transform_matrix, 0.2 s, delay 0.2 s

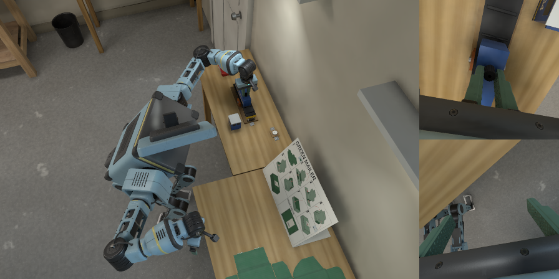R 349 -421 200, 0 0 -100, 0 -100 0, 110. L 429 444 122, 1 0 -100, -89 -45 -1, 17. Base. Camera 535 -773 1645, -14 50 -86, 98 20 -4
right matrix: 1.000 0.000 0.000 0.349 0.000 -1.000 0.000 -0.421 0.000 0.000 -1.000 0.200; gripper: 0.110
left matrix: 0.455 -0.890 0.010 0.429 -0.891 -0.455 0.004 0.444 0.001 -0.011 -1.000 0.122; gripper: 0.017
base: 0.000 0.000 0.000

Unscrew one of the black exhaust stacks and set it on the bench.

right matrix: 1.000 -0.001 0.000 0.349 -0.001 -1.000 0.000 -0.421 0.000 0.000 -1.000 0.200
left matrix: 0.455 -0.890 0.008 0.439 -0.890 -0.455 0.005 0.433 -0.001 -0.009 -1.000 0.122
